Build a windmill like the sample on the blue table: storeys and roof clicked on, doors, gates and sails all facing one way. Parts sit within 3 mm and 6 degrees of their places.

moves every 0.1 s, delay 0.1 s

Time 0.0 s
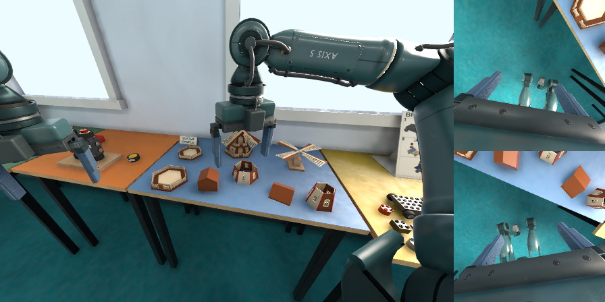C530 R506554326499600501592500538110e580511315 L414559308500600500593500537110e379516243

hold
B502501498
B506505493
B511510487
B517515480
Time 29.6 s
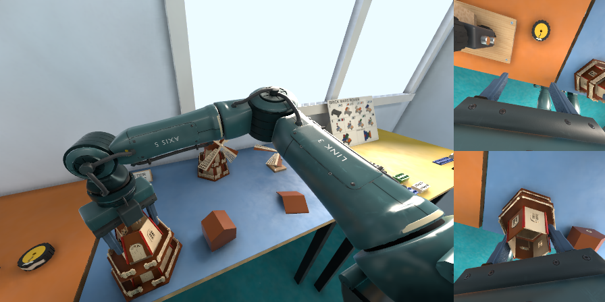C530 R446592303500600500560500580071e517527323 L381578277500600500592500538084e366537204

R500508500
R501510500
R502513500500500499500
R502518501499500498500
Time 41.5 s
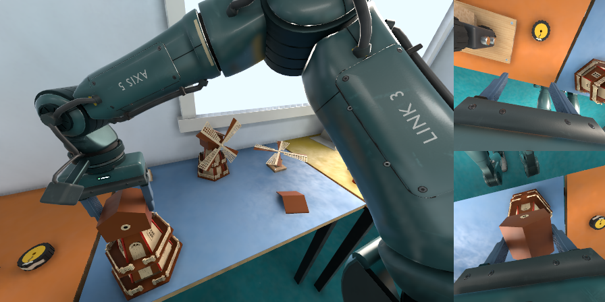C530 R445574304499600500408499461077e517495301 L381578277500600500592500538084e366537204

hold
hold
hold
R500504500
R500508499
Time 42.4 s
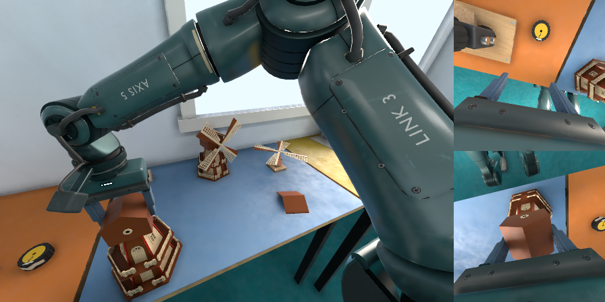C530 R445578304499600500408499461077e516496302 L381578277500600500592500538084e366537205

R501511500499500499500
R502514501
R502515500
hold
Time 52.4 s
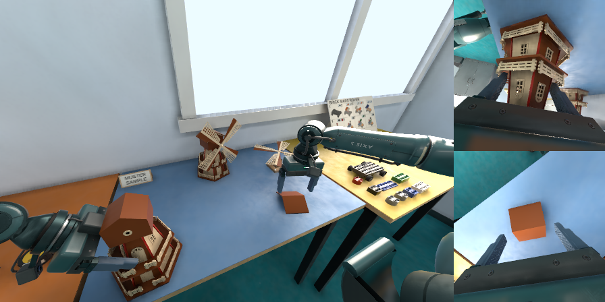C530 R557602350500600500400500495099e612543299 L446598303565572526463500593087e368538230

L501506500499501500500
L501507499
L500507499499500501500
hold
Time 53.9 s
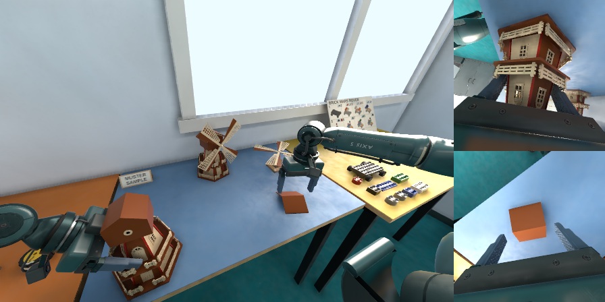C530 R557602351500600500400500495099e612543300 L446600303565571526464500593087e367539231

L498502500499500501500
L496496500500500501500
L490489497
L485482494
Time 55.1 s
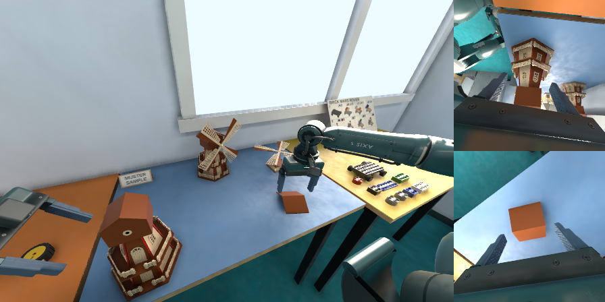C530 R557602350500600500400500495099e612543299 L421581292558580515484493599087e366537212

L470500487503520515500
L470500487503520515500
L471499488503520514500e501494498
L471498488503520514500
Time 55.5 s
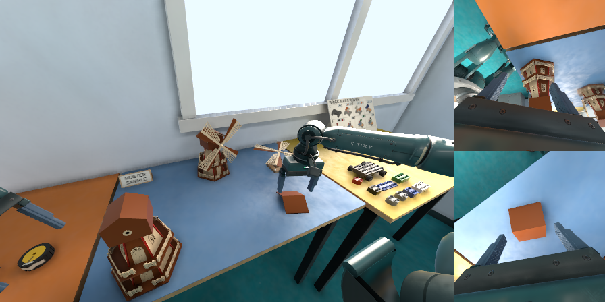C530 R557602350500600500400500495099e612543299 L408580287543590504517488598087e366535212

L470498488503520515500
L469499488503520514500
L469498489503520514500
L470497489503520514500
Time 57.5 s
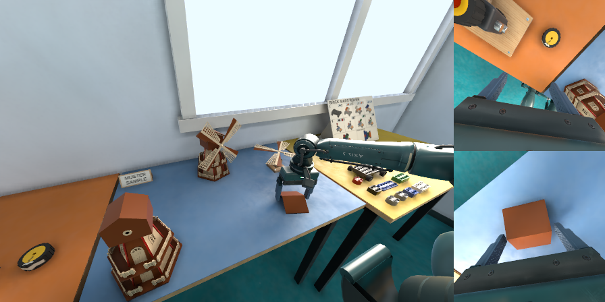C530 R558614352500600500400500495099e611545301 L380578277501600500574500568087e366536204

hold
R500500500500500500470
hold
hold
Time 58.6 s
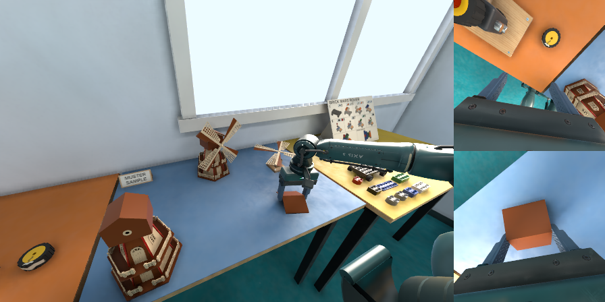C530 R557613352500600500400500495081e611545301 L380578277501600500574500568087e366536204

R484474493500492500500
R471474487500484500500
R462475484500479500500
R458476482499478500500
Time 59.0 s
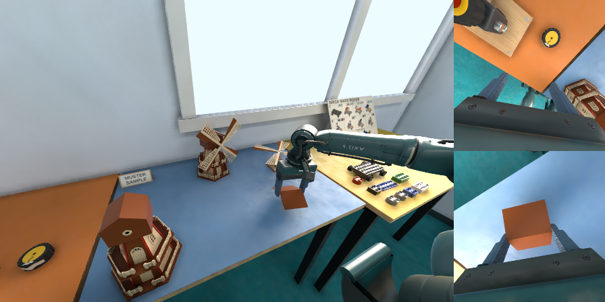C530 R549602349500600500402500478081e608541305 L380578277501600500574500568087e366536204

R457477481499477500500
R456477481500476501500e476479519
R456477482500477501500
R456477482500477500500
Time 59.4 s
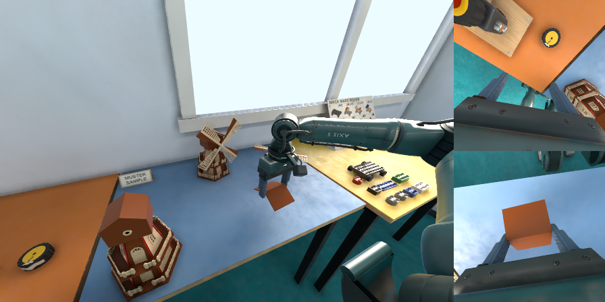C530 R530592340500600500416500446081e597533313 L380578277501600500574500568087e366536204

R457478481499477500500
R457477481499477501500
R457477482500477501500
R456477482500477500500e461479512
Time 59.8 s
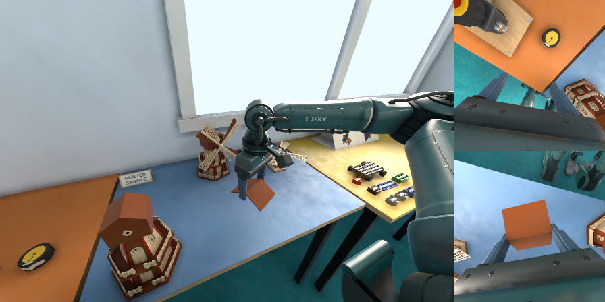C530 R511582332500600500440500420081e583525321 L380578277501600500574500568087e366536204

R456477482500477500500e459479509
R456477481500477501500e459482507
R457478481500477501500
R457477482500477500500
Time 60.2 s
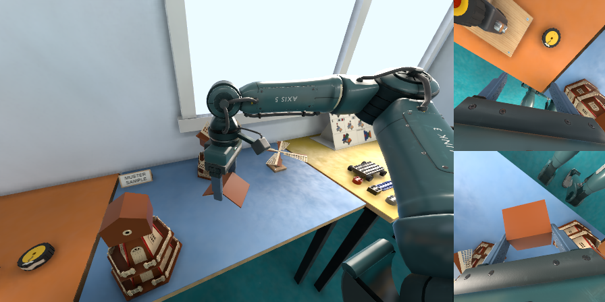C530 R491572324500600500471500404081e564516324 L380578277501600500574500568087e366536204

R456477482500476500500
R456478481499476500500
R457478481499477501500
R458478482500478501500e457490491
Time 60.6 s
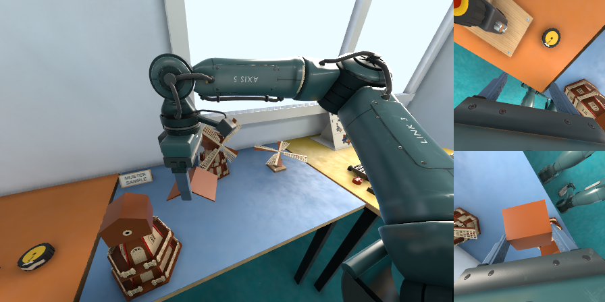C530 R472562316501600500507500400081e544512324 L380578277501600500574500568087e366536204

R460481483501479500500e459491489
R464486485500481500500e463495490
R478499491500488500500
R490509496500495501500
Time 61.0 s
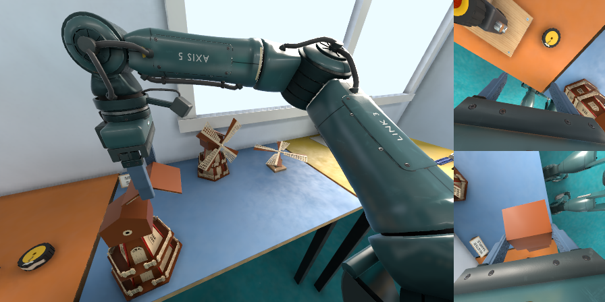C530 R456555309501600500536500407081e529510320 L380578277501600500574500568087e366536204

R498509499
hold
R500500500500500500500
R500500500
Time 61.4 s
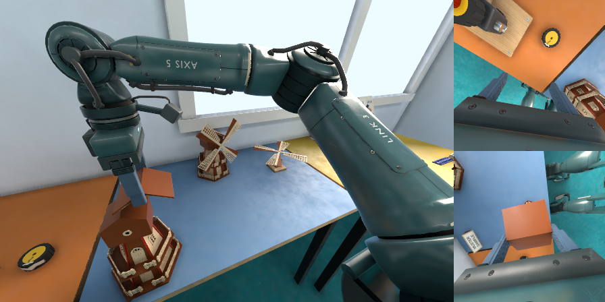C530 R455558308500600500539500408081e529511320 L380578277501600500574500568087e366536204

R499501500
R493505497
R487509494
R482513492
R481514491
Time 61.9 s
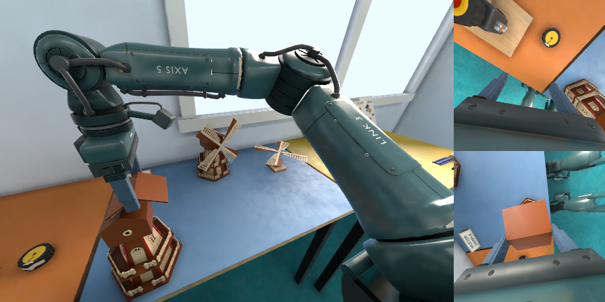C530 R450561306500600500538500408081e523513319 L380578277501600500574500568087e366536204

R483512492500501500500
R487509494
R493509497
R498509499
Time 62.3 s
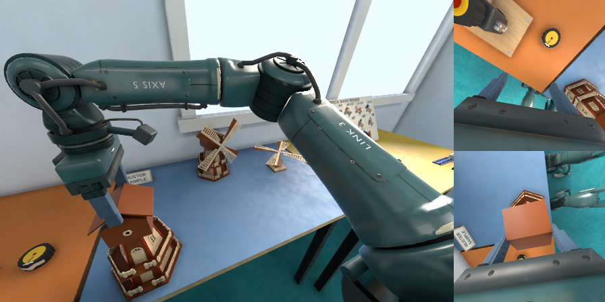C530 R444566303500600500537500407081e518515318 L380578277501600500574500568087e366536204

R501510499
R501510500
R500506501
R500504500
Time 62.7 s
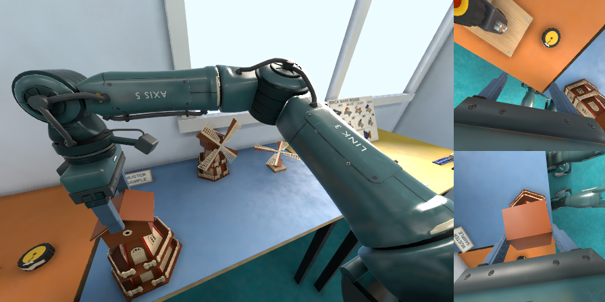C530 R444569303500600500538500407081e518516319 L380578277501600500574500568087e366536204

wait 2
R500506500
R500509501
R501511501499500499500
R501512501
R501513501
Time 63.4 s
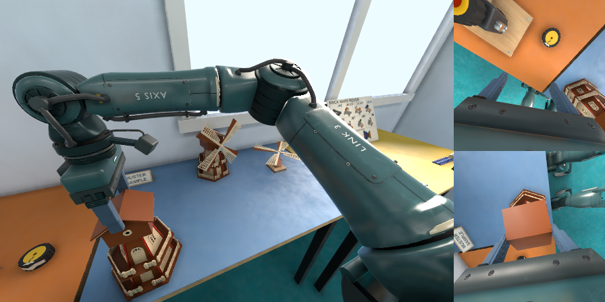C530 R444569303500600500537500407081e517516319 L380578277501600500574500568087e366536204

R501514500
hold
hold
R500507501
R500501500500500500518
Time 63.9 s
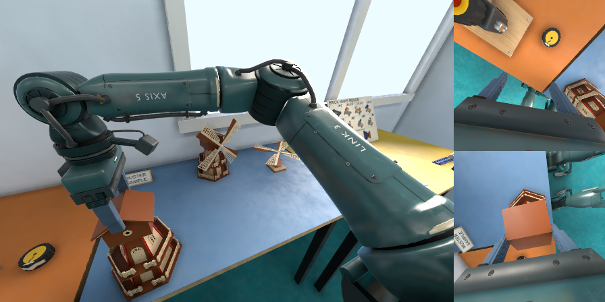C530 R444569303500600500538500407081e517516319 L380578277501600500574500568087e366536204

R500500500
hold
hold
R500498500
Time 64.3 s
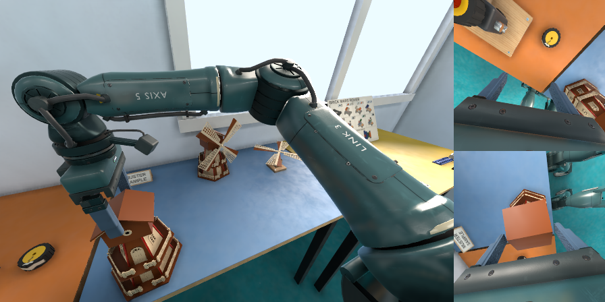C530 R444569303500600501537501407099e518516319 L380578277501600500574500568087e366536204

R500488500
R502478502500500500460
R511477510500500500460
R523482521500500500460
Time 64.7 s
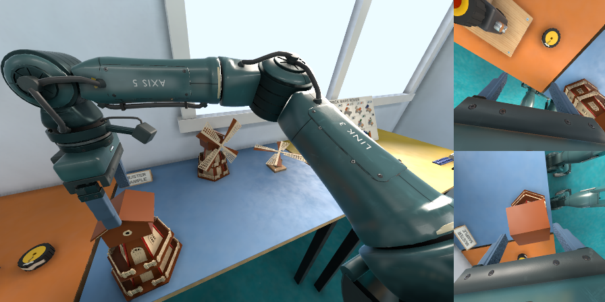C530 R446562305500600501537500407084e520513318 L380578277501600500574500568087e366536204

R533493530500500500460
R538504534500500500460e541504514
R541510536500500500460e543507513
R541510537500500500460e542509511
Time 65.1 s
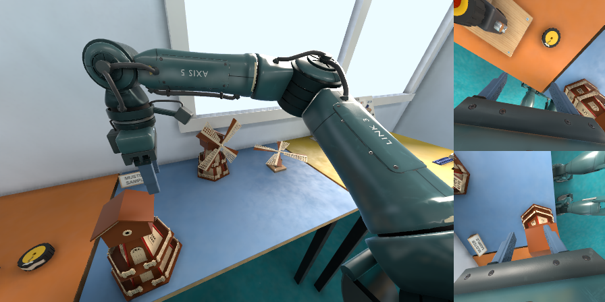C530 R462561319499600501537501407048e537514324 L380578277501600500574500568087e366536204

R541510537500500499468
R541511537
R540511536
R541510537
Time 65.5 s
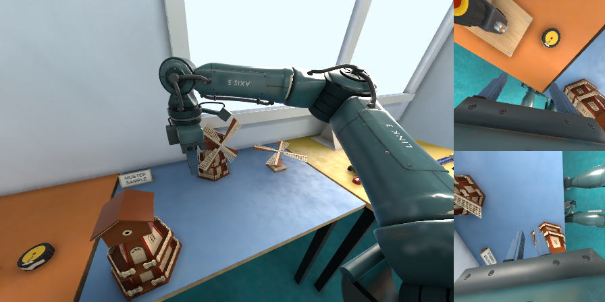C530 R480566335500600501537501407016e554520327 L380578277501600500574500568087e366536204

R541510536500501500500
R540510536
R540510537e528509497
R540510537
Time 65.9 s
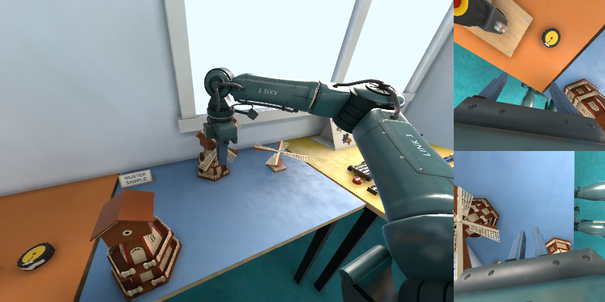C530 R498571351500600500537501407016e568526327 L380578277501600500574500568087e366536204

R541509537
R541510537
R540510536
R541510537
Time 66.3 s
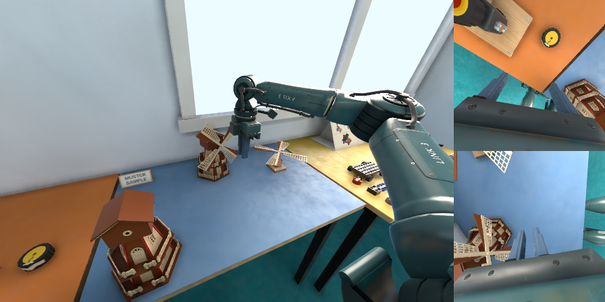C530 R515575367500600500537501407016e577531325 L380578277501600500574500568087e366536204

R541509537
R541510537
R540510537500500500500e500504501
R540510537e496502502
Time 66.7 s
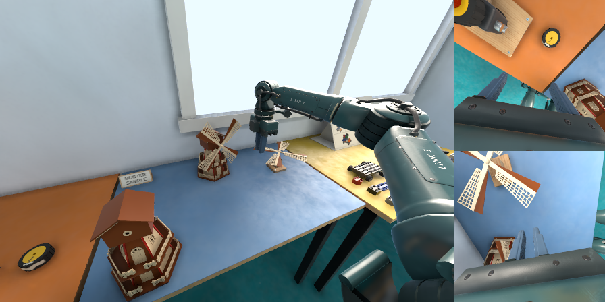C530 R533579384500600500536500407016e580534325 L380578277501600500574500568087e366536204

R540509537
R539509535
R535508533
R531507530
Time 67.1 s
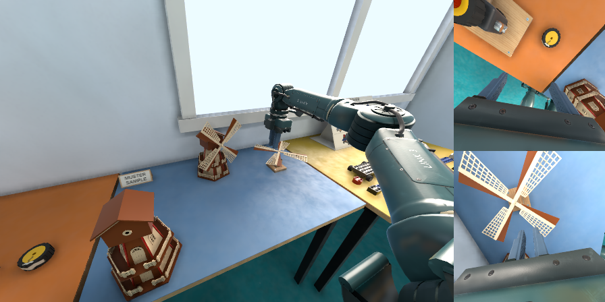C530 R551583399499600500536500407016e574536328 L380578277501600500574500568087e366536204

R524506524
R517504518
R509502510
R502500504
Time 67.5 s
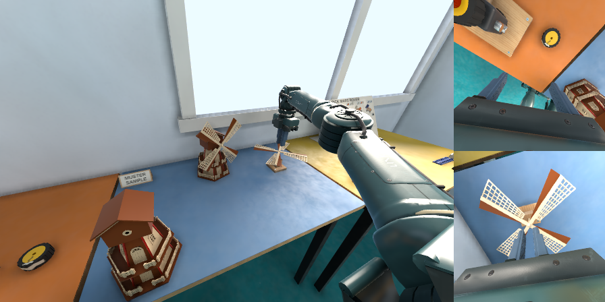C530 R559585406499600500536500407016e561539332 L380578277501600500574500568087e366536204

hold
hold
hold
hold
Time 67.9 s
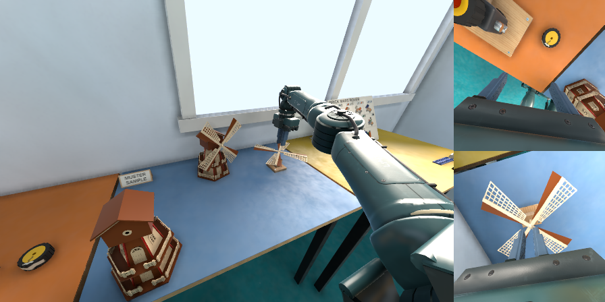C530 R559585406500600500536500407016e559539332 L380578277501600500574500568087e366536204

R498507499
R497514497
R498517497
R499515498
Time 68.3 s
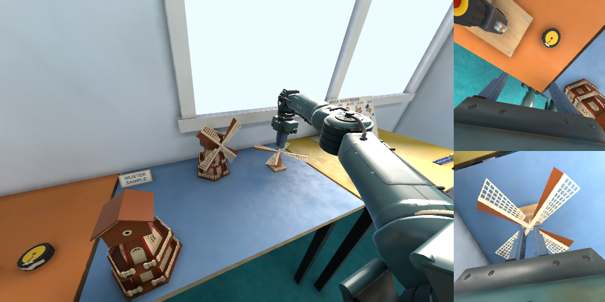C530 R558590406500600500536500407016e565540331 L380578277501600500574500568087e366536204

R499513499
R500510499
R500505500
hold
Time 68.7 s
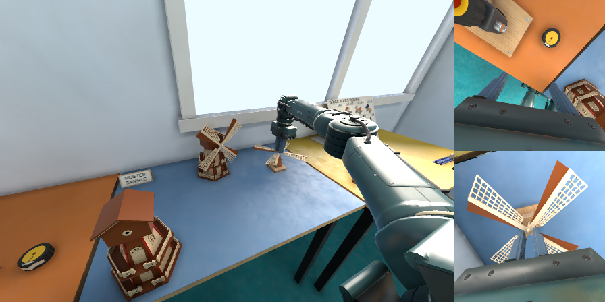C530 R558594405500600500536500407016e567542331 L380578277501600500574500568087e366536204

hold
R499500500500500499484
hold
R500500500500500500500
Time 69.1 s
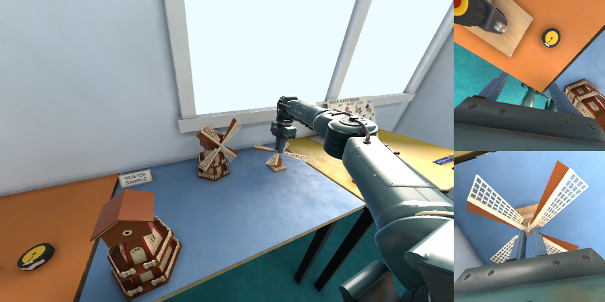C530 R558594405501600500536500407007e567542331 L380578277501600500574500568087e366536204

hold
hold
hold
R500492500
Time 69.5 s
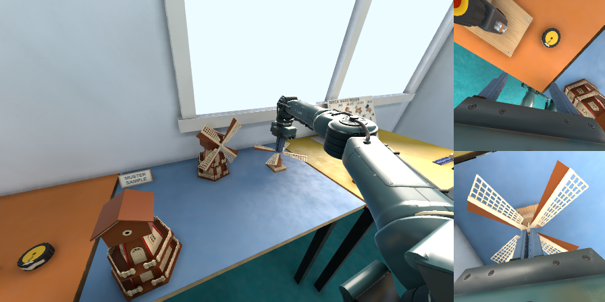C530 R558594405500600500536500407006e567542331 L380578277501600500574500568087e366536204

R500483500
R499477500
R499476499
R500475495
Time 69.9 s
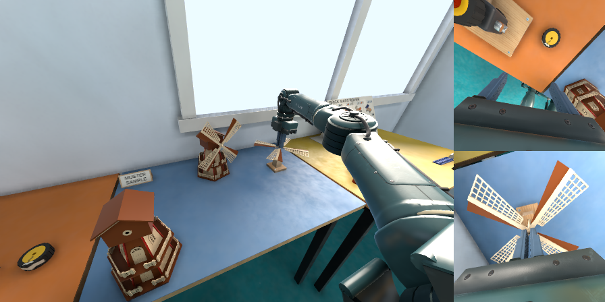C530 R558585405500600500536500407006e565538331 L380578277501600500574500568087e366536204

R500475489
R499477481
R498481474
R499486476
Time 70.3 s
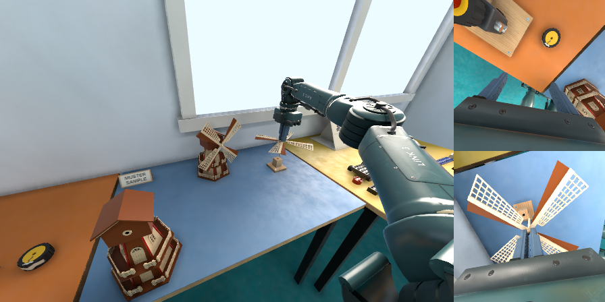C530 R557575398501600501536501407006e577533326 L380578277501600500574500568087e366536204

R499490482
R499495491
hold
R500500500499500500500
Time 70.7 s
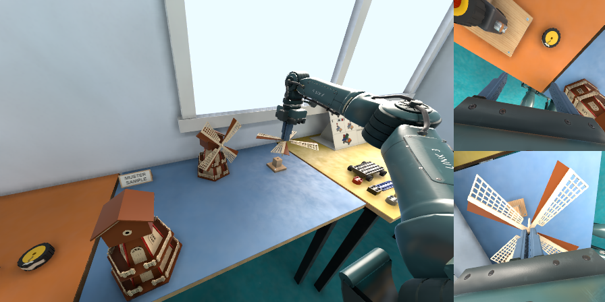C530 R557572393500600501536500407006e582532323 L380578277501600500574500568087e366536204

hold
hold
B499500500
B492501500
B480504500
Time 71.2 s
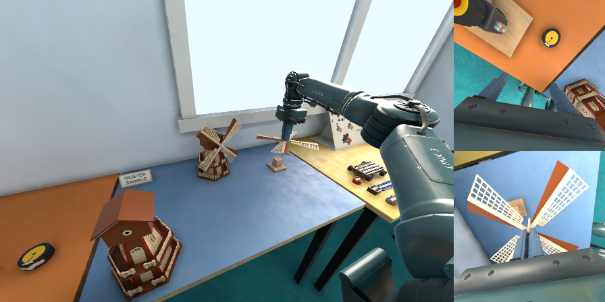C530 R557573393500600500536500407006e582532323 L380578277501600500574500568087e366536203

B466507500
B454510500
R500499499 B446511500
B442512500
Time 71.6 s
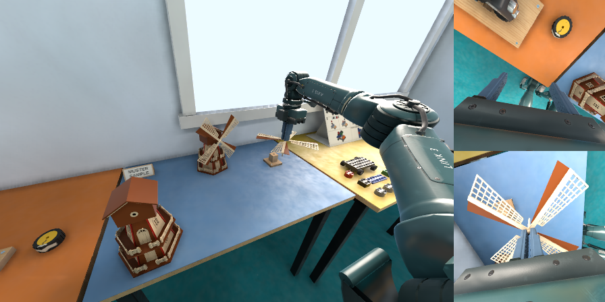C530 R557573393500600500536500407006e582532320 L380578277501600500574500568087e367536201

B442512500
B446512500
B454510500
B465507500
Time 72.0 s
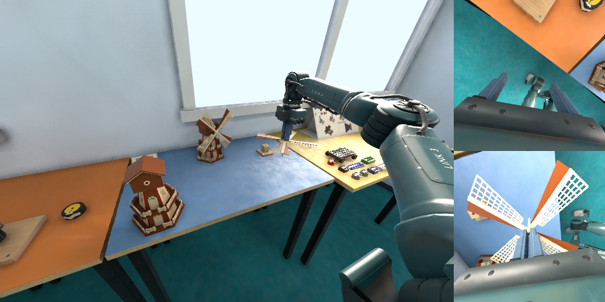C530 R557572393500600500536500407006e582532322 L380578277501600500574500568087e367536202

B478504500
hold
hold
R499501501 L501500503500500500460 B500500500
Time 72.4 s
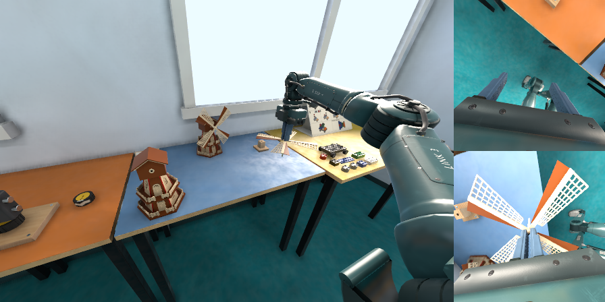C530 R557572393500600500536500407006e581532324 L380578277501600500574500568087e366536205

R495500496503498499500 L506498509501501498460
R491500490506495498500 L513496518502503497460
R486502487509493496500 L520495530503504495460
R481503484511491495500 L526493540504505494460
